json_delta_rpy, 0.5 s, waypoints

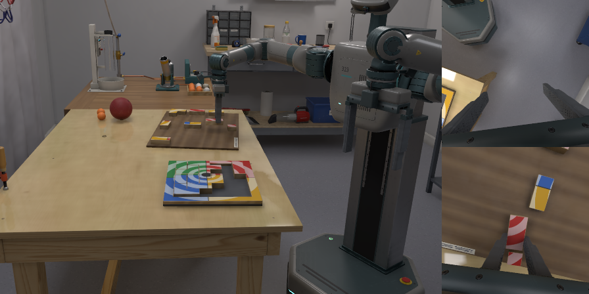R 322 -589 63, 0 0 -100, -52 -85 0, 38. L 603 425 259, 0 0 -100, 0 100 0, 128. Base. Camera 1484 1032 620, -56 -76 -33, -81 58 2

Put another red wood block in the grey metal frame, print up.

{"right": {"position": {"x": 96.9, "y": 153.7, "z": 21.1}, "grip": 0.20}, "left": {"position": {"x": 0.2, "y": 0.1, "z": -0.1}}}
